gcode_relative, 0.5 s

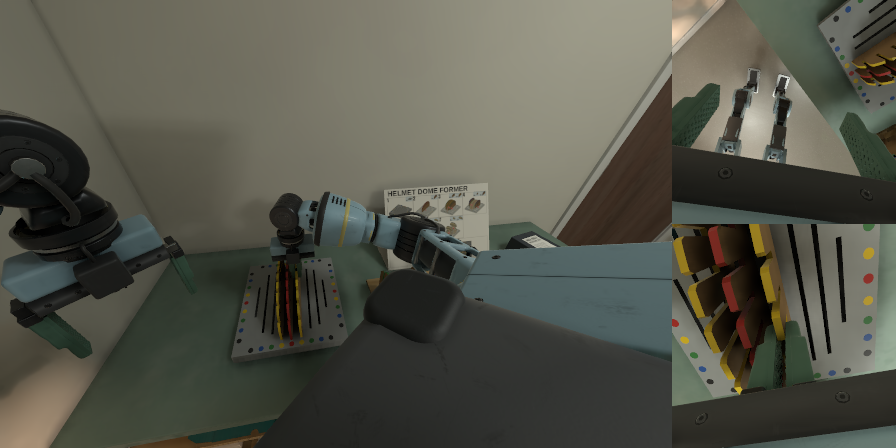R 504 -336 139, 0 -1 -100, -63 -77 0, 6. L 431 -31 358, 0 0 -100, 0 -100 0, 110. Base. Head -49 34. Camera 115 -66 624, 54 -62 -56, -75 -66 0

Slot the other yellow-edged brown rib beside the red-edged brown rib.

T1 G91 G1 X0.4 Y0.5 Z-0.8 A0.1 B0.4 C0.0 S20.5
